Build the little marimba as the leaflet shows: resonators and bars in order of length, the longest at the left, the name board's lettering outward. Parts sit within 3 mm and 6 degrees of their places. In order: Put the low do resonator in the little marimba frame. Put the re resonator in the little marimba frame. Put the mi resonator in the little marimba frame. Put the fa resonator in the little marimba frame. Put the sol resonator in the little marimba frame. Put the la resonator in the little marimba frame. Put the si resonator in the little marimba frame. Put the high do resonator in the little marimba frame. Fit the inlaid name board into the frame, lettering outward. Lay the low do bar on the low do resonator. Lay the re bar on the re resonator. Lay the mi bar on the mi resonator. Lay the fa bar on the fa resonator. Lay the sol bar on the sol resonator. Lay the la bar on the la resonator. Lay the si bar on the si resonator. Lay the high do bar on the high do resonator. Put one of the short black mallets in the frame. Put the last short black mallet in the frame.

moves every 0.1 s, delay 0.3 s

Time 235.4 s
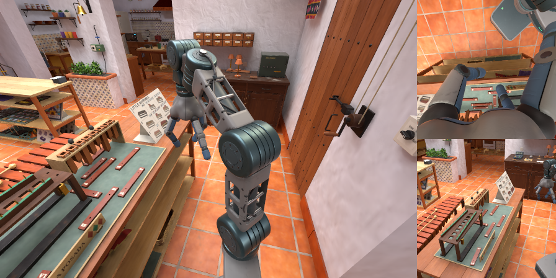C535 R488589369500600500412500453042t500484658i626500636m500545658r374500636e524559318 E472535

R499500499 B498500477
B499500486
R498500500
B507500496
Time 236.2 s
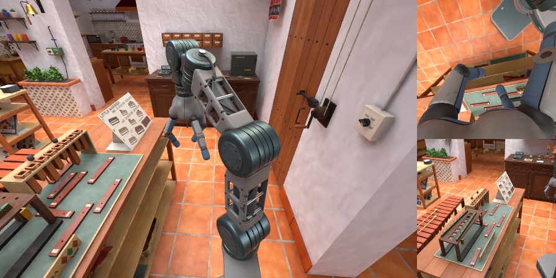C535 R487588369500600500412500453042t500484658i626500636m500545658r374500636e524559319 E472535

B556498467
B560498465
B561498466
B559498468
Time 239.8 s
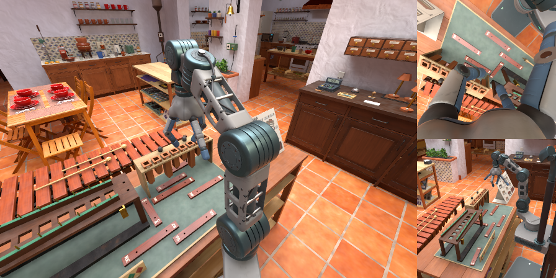C535 R487589369500600500412500453042t500484658i626500636m500545658r374500636e524559319 E472535

B513501532
R501500500 B510501525
R501500501 B507501519
B504501511
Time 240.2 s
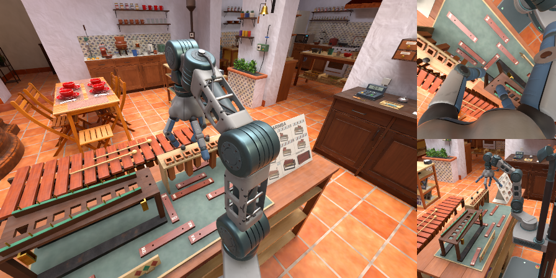C535 R487589369500600500412500453042t500484658i626500636m500545658r374500636e524559318 E472535

hold
R501500500
hold
hold
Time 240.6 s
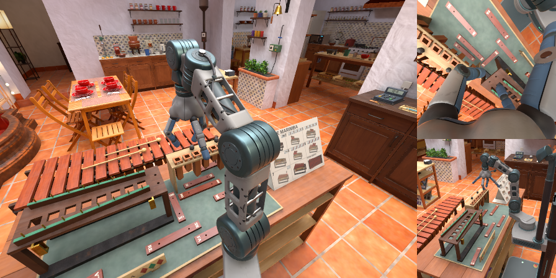C535 R487589369500600500412500453042t500484658i626500636m500545658r374500636e524559318 E472535

hold
B500500500 E505502
E525511
E552522
E571530
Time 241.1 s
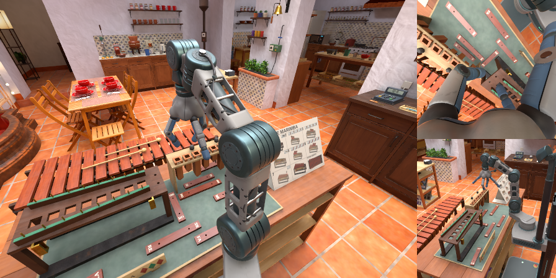C535 R487589369500600500412500453042t500484658i626500636m500545658r374500636e524559318 E472535

E570530
E548520
hold
hold
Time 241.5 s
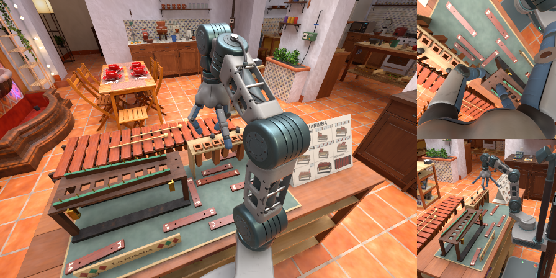C540 R519587370500600500404500473042t500484658i626500636m500545658r374500636e544557312 E485540

hold
hold
hold
hold
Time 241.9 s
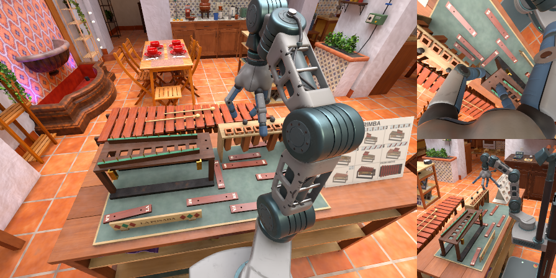C543 R537585367500600500401500486042t500484658i626500636m500545658r374500636e554556307 E492543

R506503504500505500500
R513508509500510500500
R519512514500515500500
R521513516500518500500
R522514517500519500500
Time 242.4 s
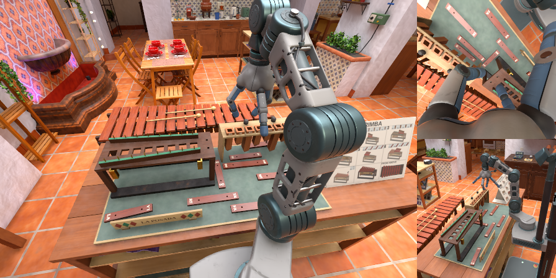C543 R540587369500600500400500493042t500484658i626500636m500545658r374500636e555556307 E492543

R523514517500519500500
R523514517500519500500
R523514517501519499500
R523514517501519499500
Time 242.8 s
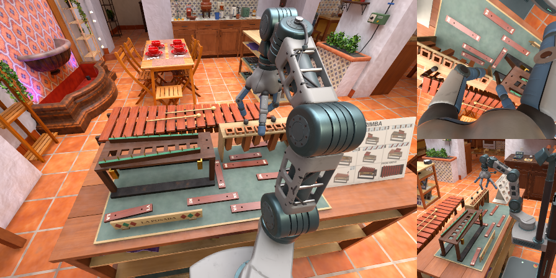C543 R549593376500600499402500520042t500484658i626500636m500545658r374500636e557556311 E492543

R523514517500519500500
R523514518500519500500
R523514518500519500500
R523514517501518500500
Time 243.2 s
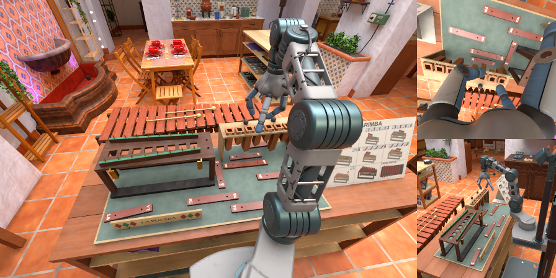C543 R558599383500600500412500547042t500484658i626500636m500545658r374500636e559557316 E492543

R523514517501519499500
R523514517500519499500
R522514517500519500500
R522514517501519500500
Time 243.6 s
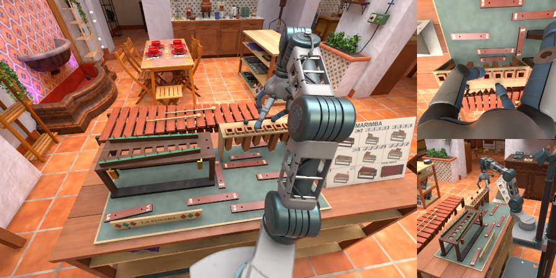C543 R568605391500600500428500569042t500484658i626500636m500545658r374500636e561559322 E492543

R523514517501519500500
R523514517500518500500
R522514517500518499500
R519513515500519499500
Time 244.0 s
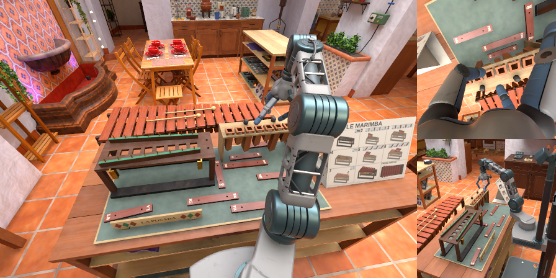C543 R578611398499600500451500587042t500484658i626500636m500545658r374500636e564563330 E492543

R516512512501518500500
R515516511501514500500
R514521510500510500500
R510524507500505500500
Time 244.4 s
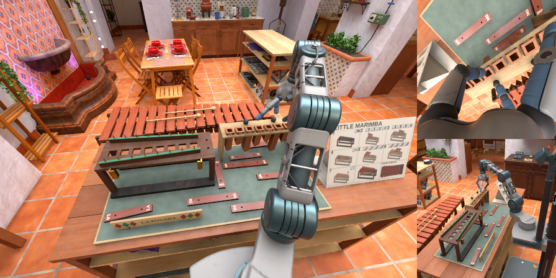C543 R586617405500600500476500597042t500484658i626500636m500545658r374500636e568568337 E492543

R505524504
R502515501
hold
hold
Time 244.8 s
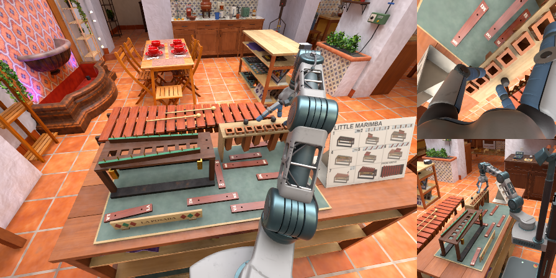C543 R590626408500600499485501599042t500484658i626500636m500545658r374500636e570570340 E492543

hold
R500506500
R500513500500501500500
R501515500
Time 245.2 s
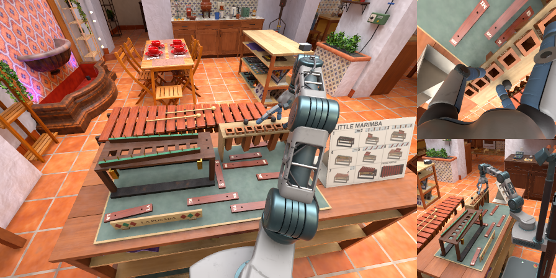C543 R591628408500600500485500599042t500484658i626500636m500545658r374500636e570570339 E492543

R500512500
R500507500
R500502500
hold
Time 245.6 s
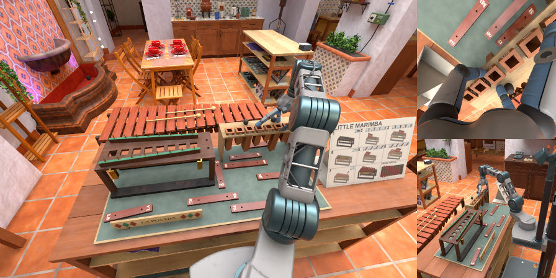C543 R591633408500600500486500599042t500484658i626500636m500545658r374500636e570570339 E492543

hold
Rt500504500m500494500
hold
hold
Rt500503500m500496500
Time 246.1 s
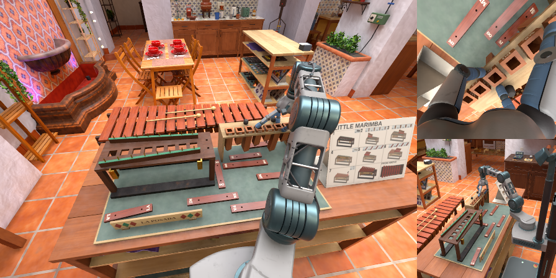C543 R591634408500600500486500599040t500485658i626500636m500544658r374500636e570570339 E492543

Rt500504499m500494499
Rt500505498m500492499
Rt500505497m500490498
Rt500506497m500488498
Rt500506496m500487496
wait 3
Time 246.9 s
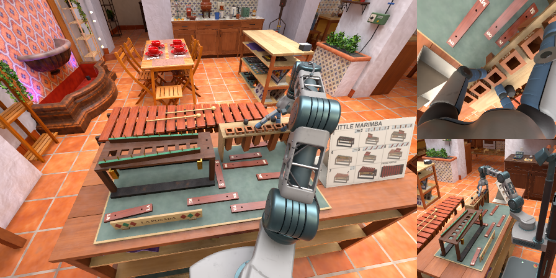C543 R591634408500600500486500599033t500488658i626500636m500540658r374500636e570570339 E492543

R500485500
R500471500
R500464500e493502507
R500464500e493505510
R499463500501500500500
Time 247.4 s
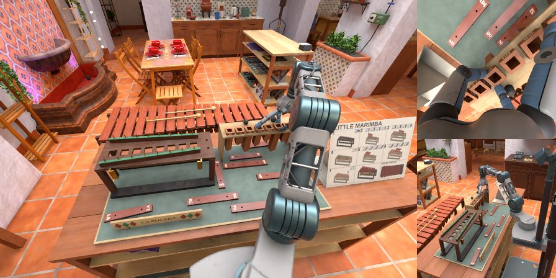C543 R591630408500600500486500599033t500487657i626500636m500539658r374500636e570570339 E492543

R500459497502500499500
R499456493503500499500
R496455490506500498500
R494457487508500497500
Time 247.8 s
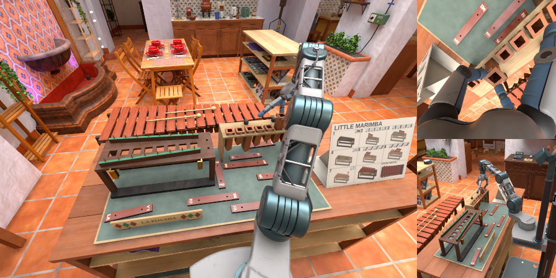C543 R591614408500600501486499599033t500487657i626500636m500539658r374500636e569572343 E492543

R494458483508500497500
R489465484506500498500
R480475487503500499500
R468484488
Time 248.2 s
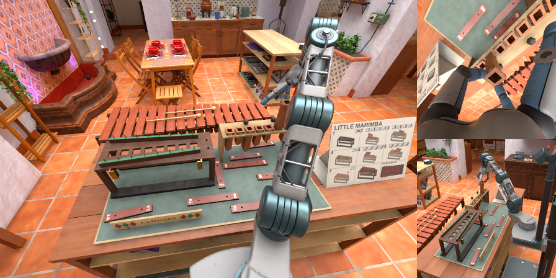C543 R589595403504599511485490598033t500487657i626500636m500539658r374500636e567568338 E492543

R456492488498500502500
R449497488496500503500
R446500488495500503500
R445500487495500502500
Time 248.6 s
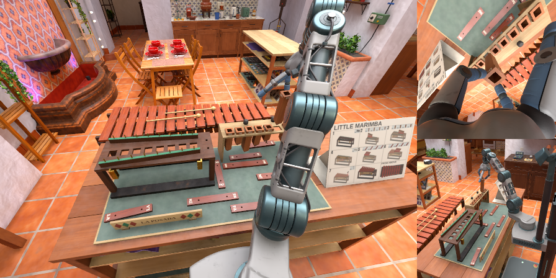C543 R579585398505599515485486598033t500487657i626500636m500539658r374500636e559563331 E492543

R445499485496499502500
R445499484497499502500
R446499484497500501500
R446500484497500501500
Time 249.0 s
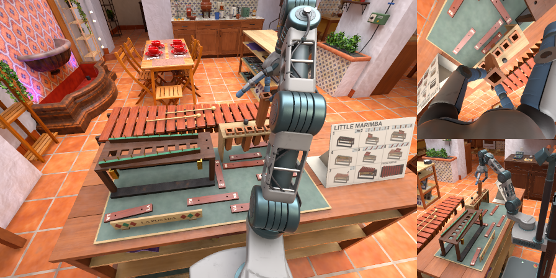C543 R556585392501600508486492599033t500487657i626500636m500539658r374500636e548559326 E492543

R445500484
R446499484499500501500
R446499484499500501500
R445500486
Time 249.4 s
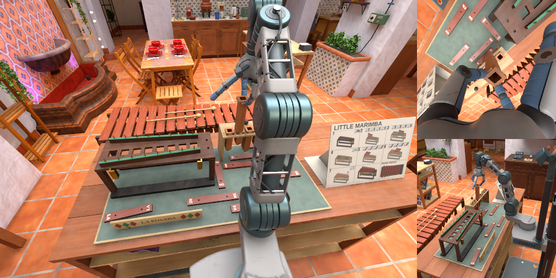C543 R533585385500600504486496599033t500487657i626500636m500539658r374500636e537558320 E492543

R445500487
R445500488
R444500489500499501500
R444501490501499502500
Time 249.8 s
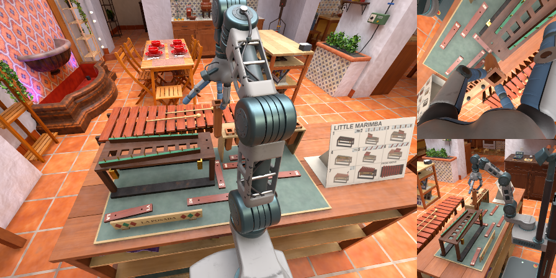C543 R510585378500600503486496599033t500487657i626500636m500539658r374500636e527557317 E492543

R444501490501500502500
R445500489502500502500
R445500489502500503500
R445500488502500503500
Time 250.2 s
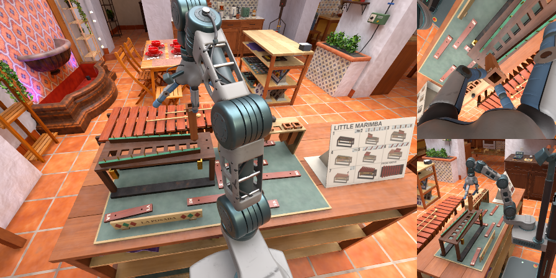C543 R486585373498600504485496599033t500487657i626500636m500539658r374500636e515558317 E492543

R445501488502500503500
R445501488503500504500
R445501487503499505500
R446501486503499506500
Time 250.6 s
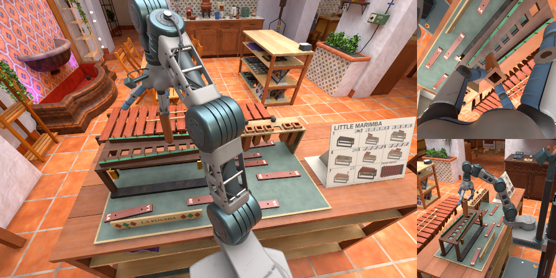C543 R462585369496600507486493599033t500487657i626500636m500539658r374500636e501561318 E492543

R446502485503500506500
R448502485504500506500
R451502486504500507500
R460505489503500506500
